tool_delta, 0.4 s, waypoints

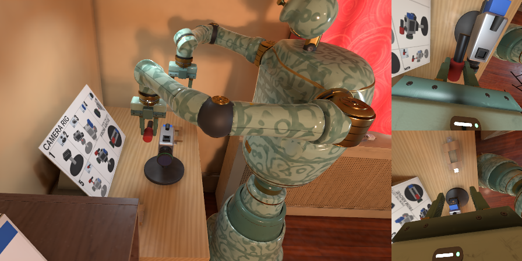R -8 452 930, -1 100 0, 100 1 5, 60. L -101 497 684, 0 100 -1, 100 0 5, 30. Base. Camera 734, 7 57 82, 99 -13 0

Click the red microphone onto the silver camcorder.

R500500500500499500500 L522503482500501500470 B500500500
